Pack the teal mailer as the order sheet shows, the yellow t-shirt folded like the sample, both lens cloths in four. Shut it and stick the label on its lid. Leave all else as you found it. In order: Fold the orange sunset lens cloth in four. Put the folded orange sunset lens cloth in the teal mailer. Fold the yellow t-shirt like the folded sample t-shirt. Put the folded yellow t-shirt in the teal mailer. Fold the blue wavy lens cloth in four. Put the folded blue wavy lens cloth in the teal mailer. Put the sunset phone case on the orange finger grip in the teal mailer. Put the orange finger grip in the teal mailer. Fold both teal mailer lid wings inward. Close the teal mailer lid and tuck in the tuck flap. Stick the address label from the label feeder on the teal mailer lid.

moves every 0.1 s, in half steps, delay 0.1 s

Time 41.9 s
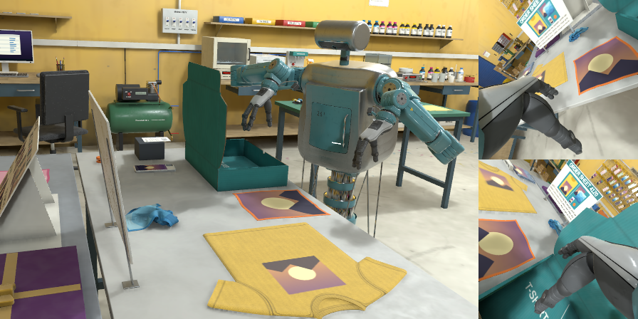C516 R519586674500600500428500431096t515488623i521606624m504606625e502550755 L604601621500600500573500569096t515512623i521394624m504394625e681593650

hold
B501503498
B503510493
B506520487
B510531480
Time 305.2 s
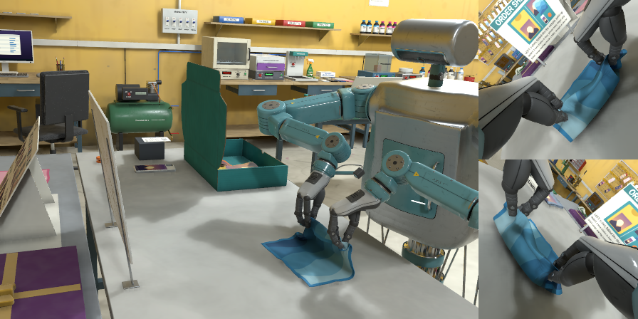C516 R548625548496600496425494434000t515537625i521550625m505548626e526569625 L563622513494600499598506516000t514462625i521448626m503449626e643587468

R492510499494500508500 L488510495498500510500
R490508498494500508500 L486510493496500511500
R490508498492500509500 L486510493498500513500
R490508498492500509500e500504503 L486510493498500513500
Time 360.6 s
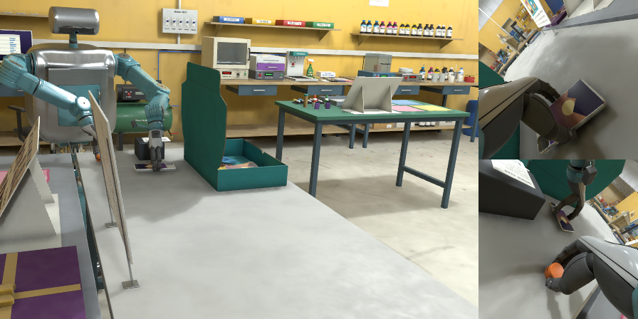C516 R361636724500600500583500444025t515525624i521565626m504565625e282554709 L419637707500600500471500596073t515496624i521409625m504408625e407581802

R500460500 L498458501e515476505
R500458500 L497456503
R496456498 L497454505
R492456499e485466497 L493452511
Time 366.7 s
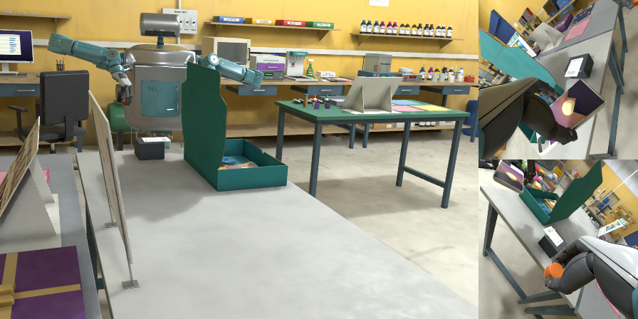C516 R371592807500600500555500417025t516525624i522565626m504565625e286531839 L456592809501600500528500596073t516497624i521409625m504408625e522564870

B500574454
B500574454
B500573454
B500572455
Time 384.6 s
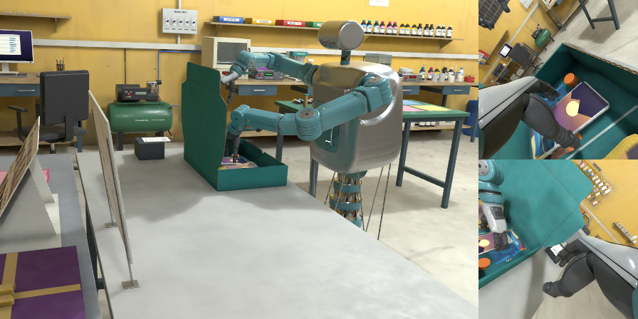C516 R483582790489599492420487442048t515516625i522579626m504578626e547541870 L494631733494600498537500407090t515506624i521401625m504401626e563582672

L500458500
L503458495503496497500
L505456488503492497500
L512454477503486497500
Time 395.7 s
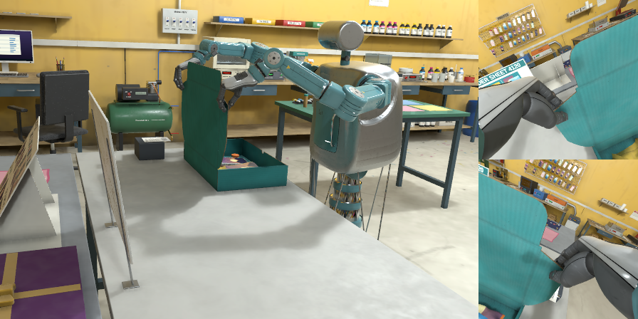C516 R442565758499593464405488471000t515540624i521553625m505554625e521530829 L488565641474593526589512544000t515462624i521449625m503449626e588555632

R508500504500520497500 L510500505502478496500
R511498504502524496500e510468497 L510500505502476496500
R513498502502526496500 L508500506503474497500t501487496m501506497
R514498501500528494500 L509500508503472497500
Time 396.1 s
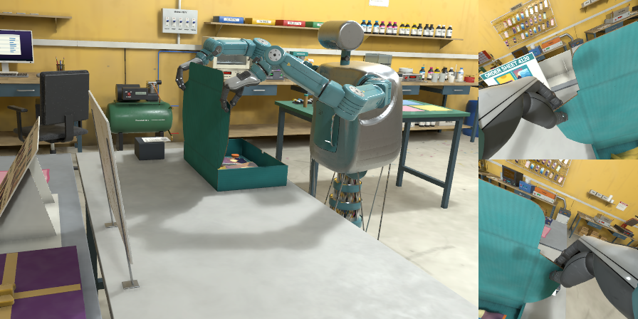C516 R443565759495593465401490487000t514539624i521552625m505555625e523526830 L490565642472593522581510558000t515462624i521450625m503447626e588555632

R514500501500528494500i500496498m500493497 L511500509505472496500
R513500500500528494500 L509500511505472496500i499506498
R513498497500528494500 L509500511505474496500
R515498496499526496500e500490484 L508500512505474496500m501509496
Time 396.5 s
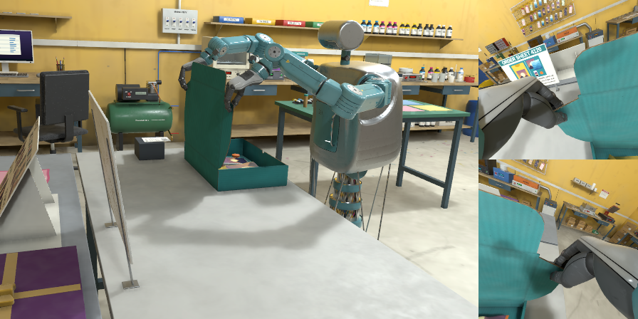C516 R446565760492594466400494507000t513540624i521551624m504556626e525521828 L492565643470594519567507574000t513462624i521451625m504446627e587554632

R513498494499524496500i500497499m500490495e499498490 L506500513505476496500
R512500495499522496500 L503500513503480497500
R510498494499518496500t506511497 L502500514502484499500t505487496i500505498m500511495
R511498491497512497500 L500500513503488500500
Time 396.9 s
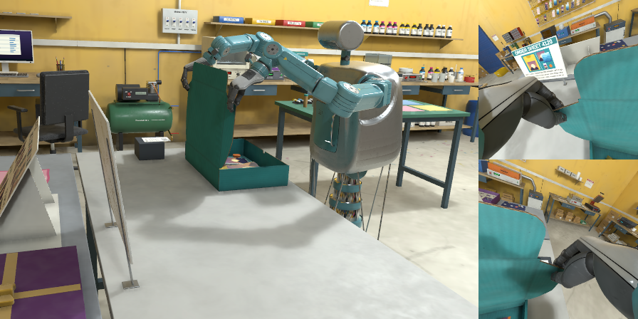C516 R447565760488594468403496524000t511540623i521551624m503558626e525519826 L493565644469594516554504584000t512462624i520451625m504445627e584553634

R508500491497508497500 L499502511504492499500
Rt508511497i500499500
Lt507487496m501510495
hold
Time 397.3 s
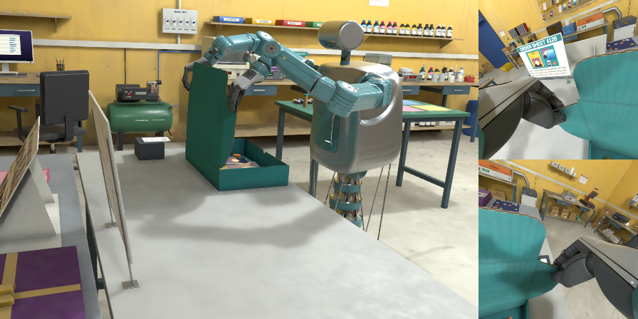C516 R448565760487594468404497529000t511540624i521551624m503558627e525518825 L494565645469594515549503587000t511462624i521451625m503444627e583553635

Lt508487496i500504499m502511494
Rt509511497i499498499
R506500495497504503500 L501502510500496503500t508488496m501513494
R509502498495510504500 L502502512499490508500
R510502497495516504500t510511496 L504502515500484506500
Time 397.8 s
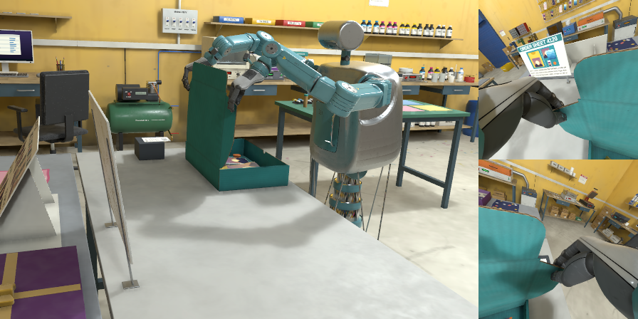C516 R448565760486594468405497531000t511540624i521551624m503558627e525518825 L494565645468594514548503588000t512461624i521451625m505444627e583553635

R512502492497522500500 L503502516504480502500t508488496i499504498m501512494
R511502491497524497500 L501502517504478499500
R512502490496524495500e495502478 L501502517504476499500
R515502490496524495500e495502478 L500502518504476499500t509488496
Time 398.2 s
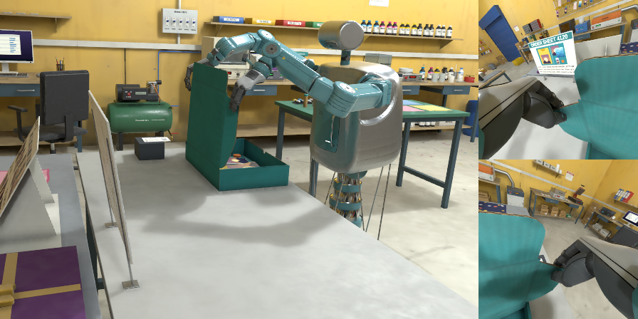C516 R449565760480593468410496544000t511541624i520551624m503559627e526517823 L495565646464593510535504594000t512461624i521451625m504444627e581553636

R514502488496524495500e495502475 L500502518506478500500
R514502488496522495500e496498474 L500502516506480500500m500513493
R512502490496520495500e499496477 L502504514507480499500
R513502491495518494500t509510497m502487494 L502504514507482499500e491486511
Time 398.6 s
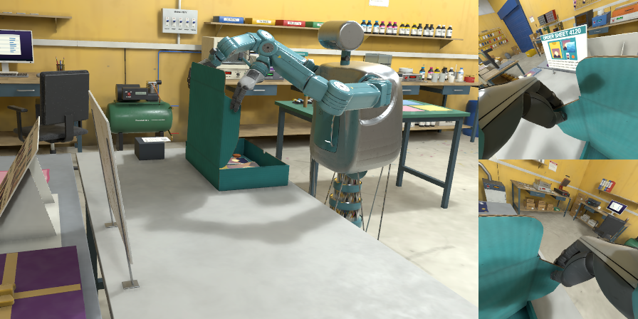C516 R451565760476592470419499559000t513541624i520552625m503558626e525517820 L496565648462592506518501598000t514461624i521450625m504445626e577553640

R513502491495518494500 L502504514507482499500t508488496m501511495e494478508
R513502491495518494500 L503504513507484499500e495480507
R511502491495516494500 L503504513508484501500e491486508
R511502491495514494500 L502504512508486501500m501512495e491490508
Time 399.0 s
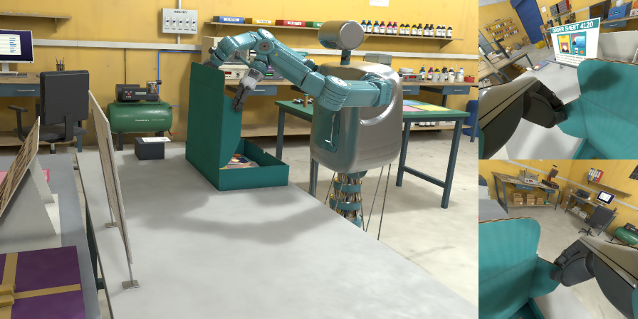C516 R453565759475592471428503569000t515540624i521553625m505557626e525516816 L497565650462592505505497600000t515461624i521450625m504446626e576549642

R509502492495512494500 L501504510507488499500e495490507
R509502492495508497500 L501504510506492500500e497488505
R508502494496506498500 L501504507503494500500e500490503
L500502506
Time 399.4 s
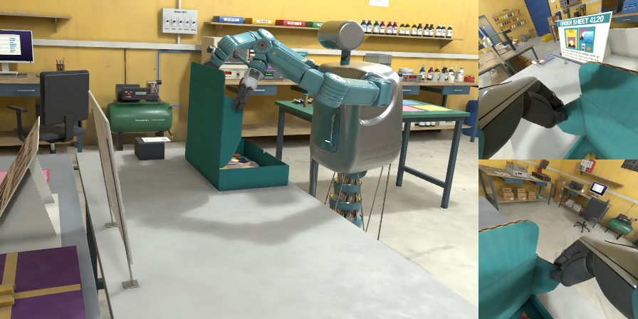C516 R455565759475592470435507575000t515540624i521553625m505556625e525516815 L497565651460592505495493600000t515462624i521450625m504447626e575546643

hold
hold
hold
R505502493497504497500 L500502506506498500500
R509502492495508494500 L501504510508494501500e497494503
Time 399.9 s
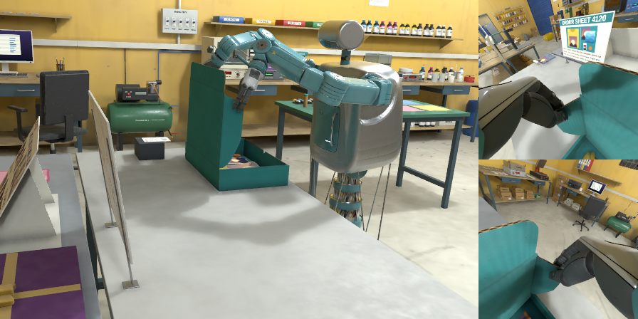C516 R455565759474592470436507576000t516540624i521553625m505556625e525515814 L498565652460592504494493600000t515462624i521450625m504447626e575546643

R511502491492510494500 L502504512510490502500e495490504
R511502491490512495500 L502504514510488502500e498488504
R512502490489514493500 L502504514513486502500e497486505
R514502488488514492500 L500502516513486502500e495488507
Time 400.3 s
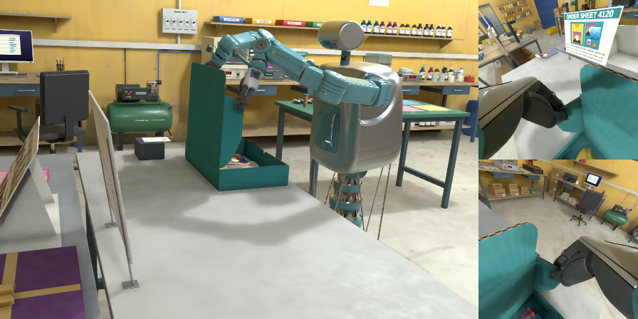C516 R457566758474591467442512581000t516540624i521553625m505555625e525516813 L498566653459591506487487598000t516462624i521450625m504448625e575544643

R512502487489514493500 L500502516513486502500e495488507
R511500485490512495500 L499502517511486504500e495490507
R510500487490512495500 L497502515510488505500e495492507
R510502487490512495500t504512495m499492496 L496502514508490504500t505486495m501508496e495492507
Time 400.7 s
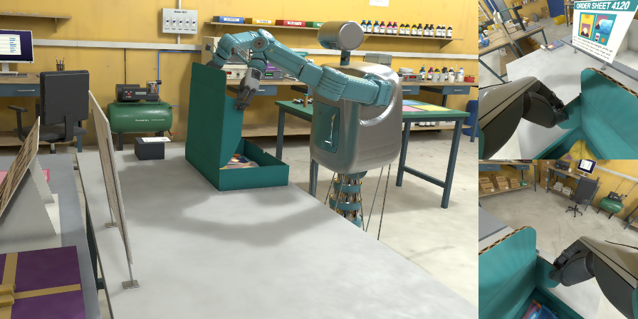C516 R459566756474589464451520585000t517540624i521553625m505554625e524516812 L498566656456589509477479595000t517463625i521449625m504449625e574542644

R507502486492510496500 L496502514508490504500e494488508
R507502486492510496500 L495502515508490504500e498488507
R507500486492510496500 L493502514508490504500e498490507
R507500486492510496500t503512496m501494497 L493502514508492504500e495494507
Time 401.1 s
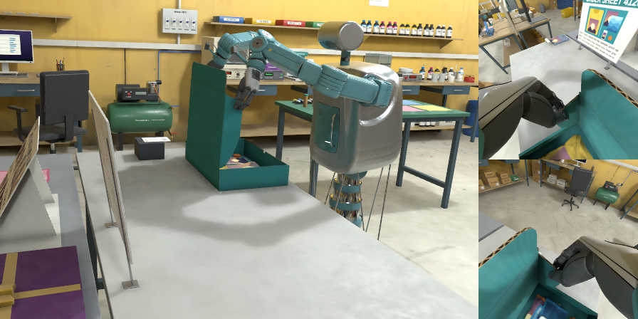C516 R460566754472588461459526588000t517540624i521554625m503553624e524516810 L498566658453588509469474592000t517463625i521449626m505449625e573539646

R504502486492508496500 L495502512508492504500t503487495i499507497e497494505
R504502486493506498500 L493502511508494504500e497490505
R505502488493504498500 L493502511505496503500e503486503
R505502490495504497500t501511496i500493498 L495502510504498502500
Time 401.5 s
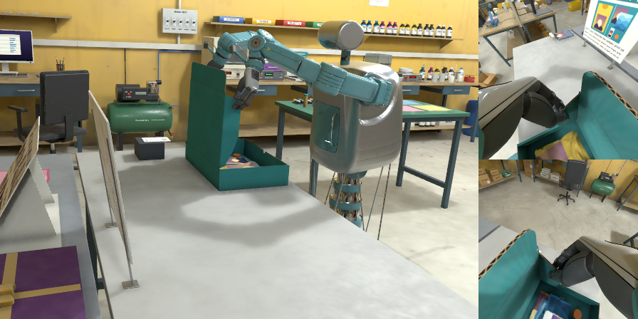C516 R460566752470586459466530589000t518540624i521555625m504554625e524516809 L497566659450586509463470588000t518463624i521448626m505449625e573537647

L495502507504500502500t501486495m499507496
hold
L498502507
hold
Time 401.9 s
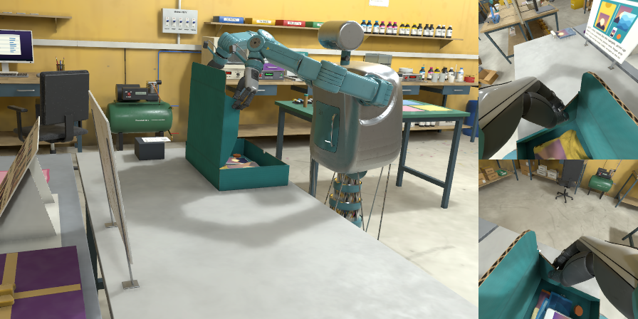C516 R460566752469586459468532589000t518540624i521555626m504554625e524517808 L497566660449586509462469587000t517463624i521448626m503449625e573536647

Rt499511496i500494498 Lm501506497
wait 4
Lt500486495
hold
hold
R502502493
Rt498510496
hold
hold
R506504495498496501500 L501502507503502503500
R513506497495494504500 L508504509501504507500t499486495e511496488
R520508502494494508500 L515506511498506510500e522496479
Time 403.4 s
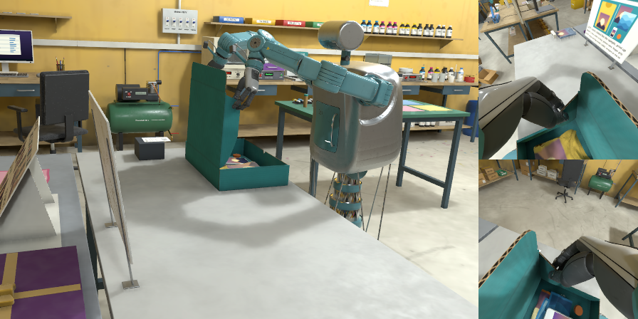C516 R460566752469586459468531589000t517540624i521555626m504554625e524516809 L497566660449585509462468587000t517463624i521448626m503449625e573536647

R525510505492494509500 L520510514498508513500e526494475
R529512507492492512500 L524512516499508514500
R532514507490490513500t497511496 L528514518497510515500
R535516507490490513500 L528516518497510515500
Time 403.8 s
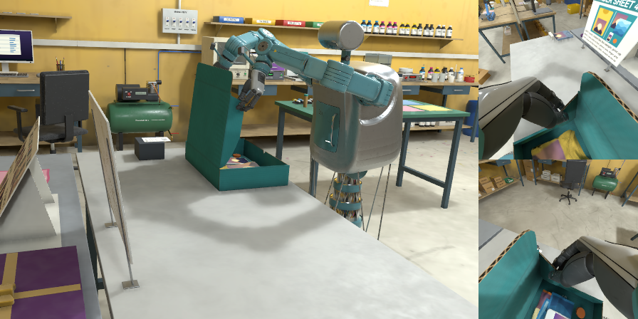C516 R464567754463581455463532587000t517539624i521555626m504554625e525515816 L501567661442581508467468589000t517463624i521448626m503449625e578536642

R532518507490490513500 L528518518497510515500
R531518505492492512500 L526518518497508515500
R528518505493492511500 L523518517496508514500t498486495
R524516501495492510500e498516528 L517516514498508513500
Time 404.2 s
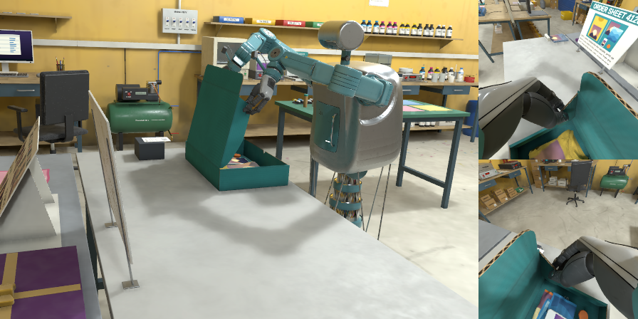C516 R470570756457574449456532584000t517539624i522555626m504554625e527515825 L507570664434575507474468591000t517463624i521447626m503449625e584539636

R518512500495492507500e496518520 L513514512499508508500
R513510497495494504500e497512515 L506510510501506504500
Re498508507
Rt496511496i499493497m500494497
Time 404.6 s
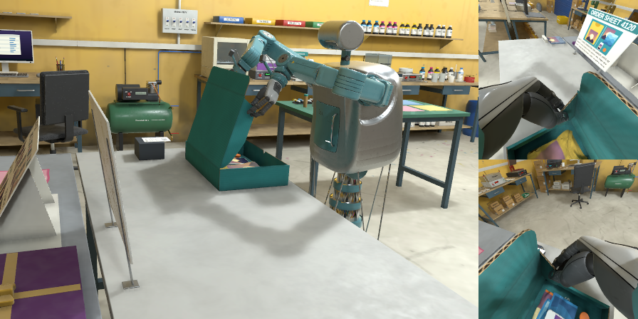C516 R474571757453570446452531582000t517539624i522556626m504554625e527517830 L510571665429570507479469593000t516463624i521447626m503449625e586540634

hold
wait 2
R501504492 L492504506t497486495m502506497 B499500500
R498504491 L490504503 B497499500
R494504490 L487504503501506502500 B496499501
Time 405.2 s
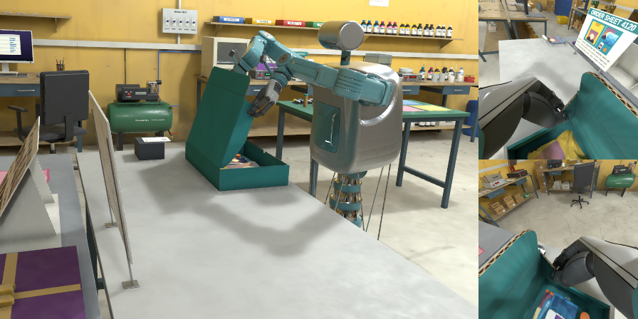C516 R474571757453570446451531582001t516540624i521556625m503554625e527518830 L511572665429570507479469593000t516463624i521447626m503449625e586540634

R491504489 L484504503 B494499501
R487504488 L480504501 B493499501
R486504486t496510496i500492498m501494498 L479504500 B491499501
R483504486 L473504499e494496505 B490499501
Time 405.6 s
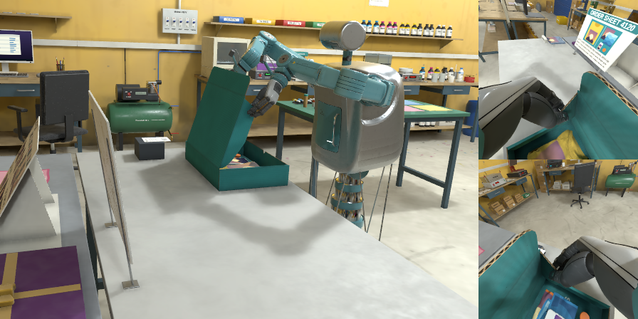C516 R474571757454570446451531582000t516539624i521556625m503554625e528518830 L511572665429570507479469593000t516463624i521447626m505448625e588541635

R481504484 L472504498 B489499501
R477504483499498498500 L469504497 B488498501
R476504481 L468504496 B486498502
R474504482 L465504496 B485498502
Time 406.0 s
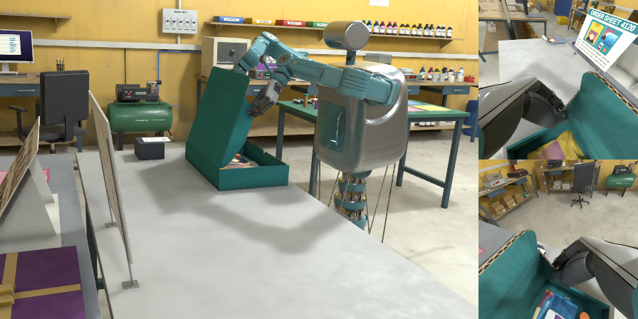C516 R474571757454570446451531582001t516539624i521556626m504554625e531519829 L510572665429570507479469593000t516463624i521447626m505448625e591540639

R473504481 L465504496503506500500 B485498502
R473504481 L464504494t496487495m500506497 B485498502
R470504481 L464504494 B484498502
R470504481497498500500 L464504494 B484498501
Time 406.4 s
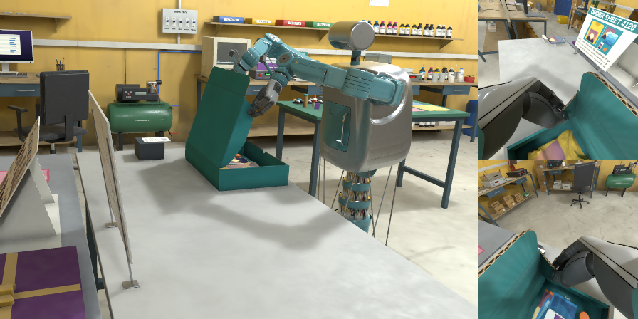C516 R474571757454571446451531582001t516539624i521556626m504554625e535520828 L511572665429571507479469593000t516463624i521447626m505448625e596541643

R472504479e495504475 L462504496501506502500 B484498501
R472504479t495511496 L462504496 B484498502
R472504482 L462504496 B484498502
R473504481 L462504496e488496513 B485498502
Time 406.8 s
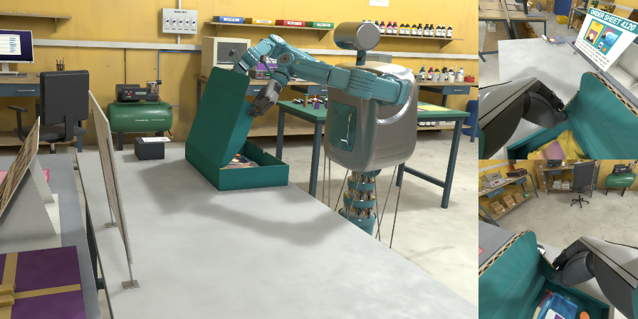C516 R474571758454570446451531582001t516539624i521555626m504554625e540521826 L510572665429570507479469593000t516463624i521447626m505448625e600541649

R473504481500498500500 L465504496 B486498502
R476504481 L466504497 B486498502
R477506483 L469504497 B487498501
R480504483 L470504499501506502500 B488498501
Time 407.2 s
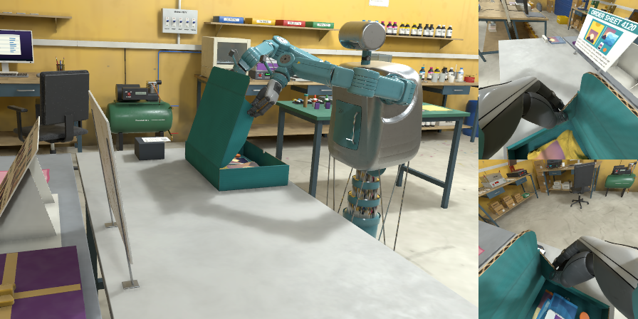C516 R474571757454570446451530582001t515539624i521556626m504554625e544523824 L511572665429570507478469593000t516463624i521447626m505448625e603540654

R481504484 L470502499 B489499501
R484504485 L474504501 B491499501
R487504485 L479504503 B492499501
R490504485 L481504503 B494499501
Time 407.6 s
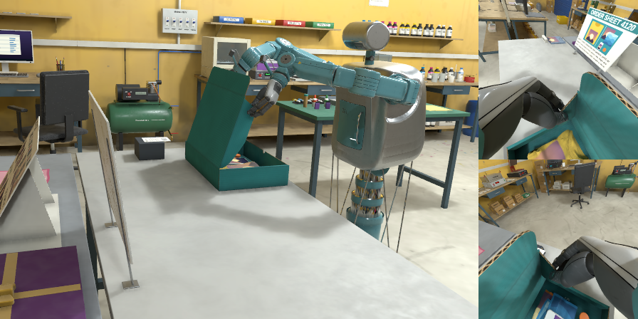C516 R474571758454570446451530582001t515539624i521556626m504554625e548525823 L511572665429570507479469593000t516463624i521447626m505448625e605541659

R492504488 L485504504 B495499501
R495504488 L488504505 B497500500
hold
hold
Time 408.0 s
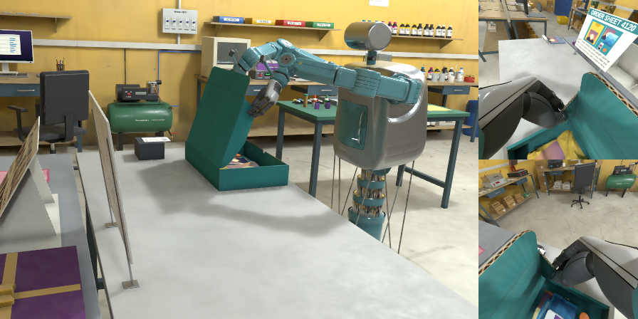C516 R474571758454570446451530582001t515539624i521556626m504554625e549526822 L511572665429570507479469593000t516463624i521447626m505448625e606541661

L494504508
hold
L494504508
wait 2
R509510495497498503500 L499508511500504506500
R517516499494498508500 L509514516498504510500
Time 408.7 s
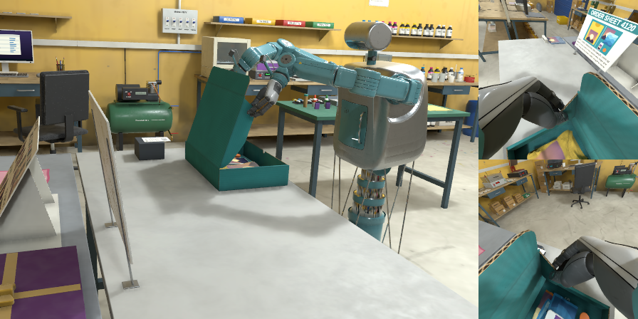C516 R473571758454570446451530582001t515539624i521556626m504554625e549526822 L510572665429570507479469593000t516463624i521447626m505448625e606541661

R525522502492496512500 L518520519496504514500t496486495m500505498
R528526505492496515500 L522526520496506517500
R534532506493496516500e491530542 L524530522494506518500
R535538504491496518500e482576552 L528534524494504521500e513514484
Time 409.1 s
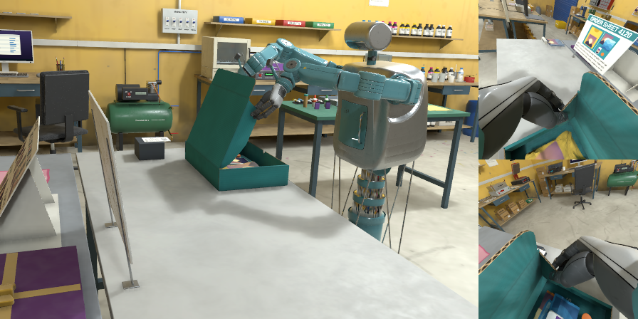C516 R477574759448564444449529581001t515539624i521555626m504554625e550526828 L514574666423564505482471594000t516463624i521447626m504448625e610544656

R536540506488496520500e477620556 L526538525493504522500e525548476
R533542508488496520500e486638551 L526540525493506522500e523572478
R531540508490496522500e497632539 L527540522493506522500e524582485
R529542507490496522500e507618530 L524542522493504522500e522588492
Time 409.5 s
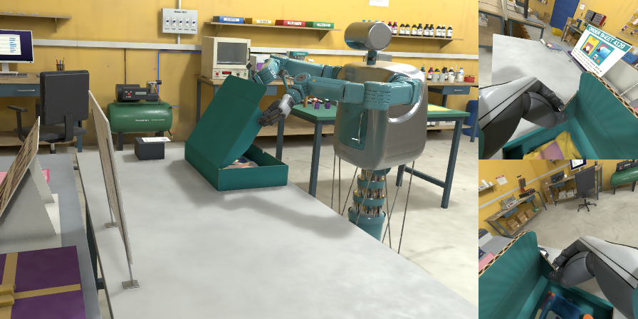C516 R484580762439552440444526579001t515539624i521556626m504554625e546546839 L521580669415552501486474596000t516463624i521446626m504448625e615553651

R526540506490498522500e514602525 L521540522493504522500e523590499
R525538505490498519500t496510496i499491496e518592519 L518538519493504519500e524586503
R522534505491496518500e521582516 L517534517494504518500e525576505
R521534503493496516500e524574513 L516534515493504516500e525570508
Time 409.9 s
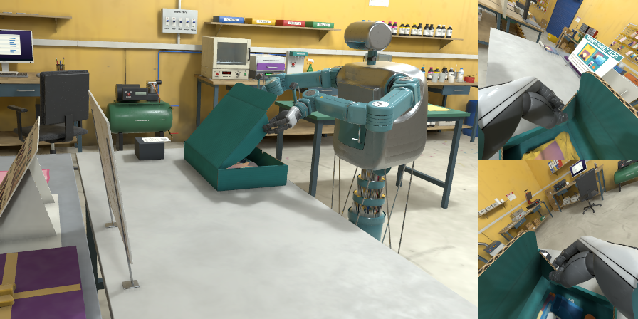C516 R489587764432539437441522578001t515539624i521556626m504554625e549567844 L526587672408539499489478597000t516462624i521446626m504448625e620570651

R520534502493496516500e528572511 L513534515493506516500e528568511
R520536502493496516500e532572510 L513536515493506516500e530568514
R518538503493496516500e535570510 L513538515493504516500e531568518
R517538501493496516500e538570507 L512538514493504516500e534566521
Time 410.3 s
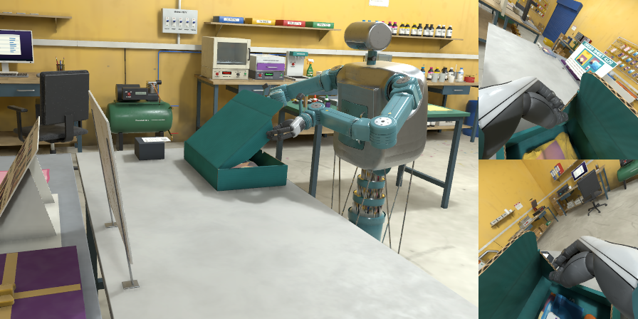C516 R493593766429527435438518576001t515539624i521555625m504554625e554582847 L530593673404528498492482598000t516462624i521446626m504448625e626584652

R517536501494498518500e544568505 L510536512493504516500e536566524
R516536500496498517500e547566502 L509536511493504516500e537564529
R513534500495496515500e548564501 L508534512492506515500e537562531
R511534501495496515500e552562500 L506534510492506515500e537560534
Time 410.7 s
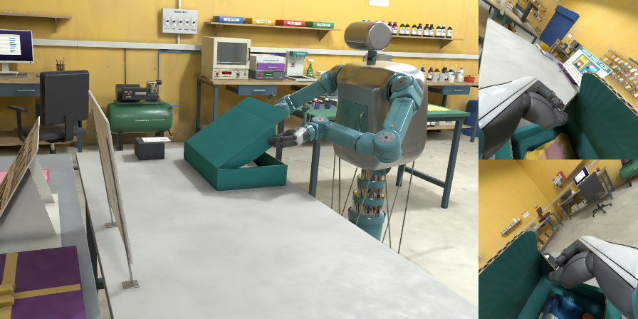C516 R496599767426516435436514576001t515539624i521556625m504554625e562595848 L533600674401516496494485599000t516462624i521446626m504448625e633597657

R510532499496496514500e553558497 L505532509493504514500e535556538
R510530499495498512500e552552493 L505530509495504512500e535550541
R509528498496498511500e550546491 L505526509495504510500e532544541
R506524498498498510500e548542491 L504524507494504508500e528540539
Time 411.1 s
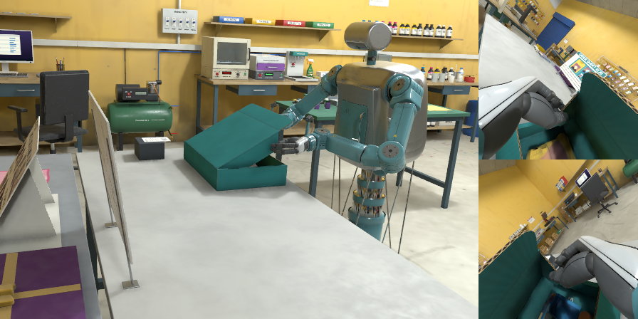C516 R498604768426508434434511575001t515539624i521556625m504554625e572607847 L534605675400507497496489599000t516462624i521446626m504448625e640608664

R506520498499496508500e541534489 L501520507495504507500e521532534
R504516499e532526491 L499516508497504505500e516524528
R503510497500498503500 L498510507e510514518
Lt496487496i500510497
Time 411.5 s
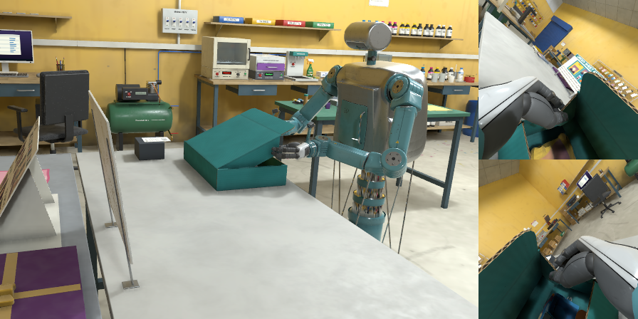C516 R499608768425502433434508574001t515539624i521556625m504554625e581614845 L535609675400501497497492600000t515462624i521446626m504448625e645615671

hold
hold
hold
hold
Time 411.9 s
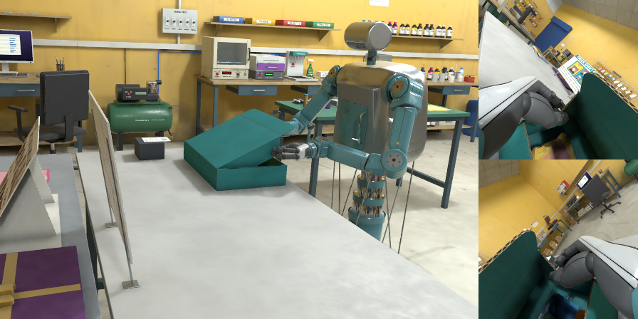C516 R499609768425501434434508575001t515539624i521556625m504554625e581614844 L535609675400501497497492600000t515462625i522446627m504447626e646616672

Rt498505499i500495499m500497499
R502504499t500501500i500499500m500499500e512508498
R500504500t500499500i500501500m500501500e516510497
R498504501t500498499i500501499m500502499e516510497
R498502504t500498499i500501499m500502499e514508498
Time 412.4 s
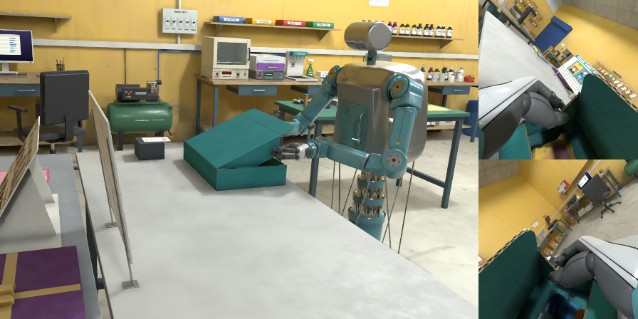C516 R499609768425501433434508574003t515538624i521557626m504555626e583615844 L535609675400501497497492600000t515462625i522447626m504447626e646616672

R500504506t500497500i500502500m500502500e514508501
R508502509t500491501i500507500m500510500e518508506
R517502514t500491501i500509500m501512500e525510511
R530500519i500508499m501511499e539514514
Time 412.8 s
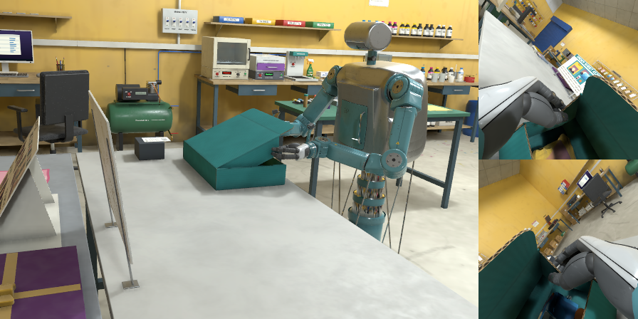C516 R499609770426501433433508574012t515534624i521562626m504561626e586617844 L535609676400501497497492600000t515462625i522447626m504447626e645615672

R536498524e548518517
R535496526t500498500e550516515
R525496526i500499500m500498500e544514512
R510494531503500500500i500497500m500496500e536508514 Lt499487495
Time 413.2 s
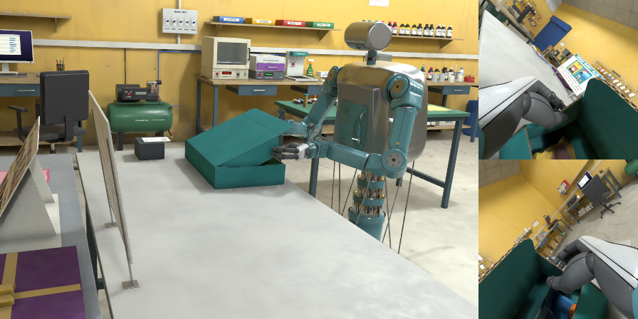C516 R506608774426501433433508574028t515528624i521570625m505572625e595620847 L535609676400501498498492600000t514462625i522449626m504447626e645615672

R497494537506498500500m500496500e527502519
R486490549510496502500e522496529
R480488557514494501500i500499500e520492536
R480484559517494501500e509482545
